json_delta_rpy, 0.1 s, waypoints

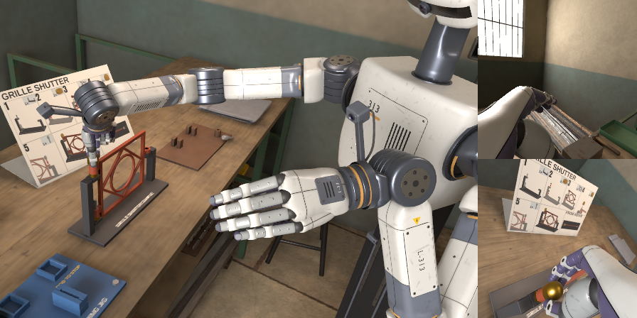R 639 -410 239, 0 -1 -100, -22 -98 1, 22, tips 15 26 125, 24 63 126, 6 63 126, -10 43 56, -22 42 51. L 552 127 471, 57 -58 -58, -82 -38 -42, 96, tips 15 12 123, 21 -106 124, 4 -106 125, -13 -107 122, -28 -104 102. Camera 818 504 811, -48 -72 -51, -87 48 14

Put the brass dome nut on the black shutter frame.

{"right": {"position": {"x": 0.0, "y": -1.2, "z": -0.3}, "rotation": {"roll": 0.4, "pitch": 0.3, "yaw": 2.5}, "grip": 0.36, "thumb": {"thumb_x": 0.5, "thumb_y": -4.5, "thumb_z": 0.0}, "index": {"index_x": -0.1, "index_y": 8.5, "index_z": 0.0}, "middle": {"middle_x": 0.0, "middle_y": 7.3, "middle_z": -0.1}, "ring": {"ring_x": 0.0, "ring_y": -1.5, "ring_z": 3.0}, "little": {"little_x": 0.0, "little_y": -1.5, "little_z": 2.5}}, "left": {"position": {"x": 0.9, "y": 0.8, "z": -0.3}}}
